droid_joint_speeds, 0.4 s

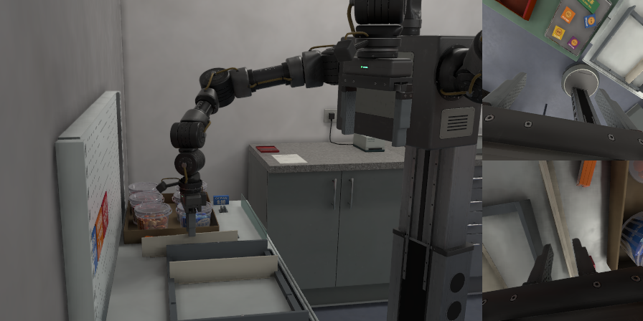R joints 80 33 -114 80 -60 -4 -29, 545 -312 73, 0 0 -100, -24 -97 0, 32. L joints -39 140 45 100 -76 35 139, 505 382 471, 0 0 -100, 0 -100 0, 110. Torso joints 924. Base. Camera 1077 1001 610, -46 -86 -22, -88 47 1

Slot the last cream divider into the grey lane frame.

[-0.10, -0.05, -0.02, -0.14, 0.09, 0.00, -0.07, 0.71, 0.00, 0.00, 0.00, 0.00, 0.00, 0.00, 0.00, 0.00, 0.000, 0.000, 0.000, 0.000]
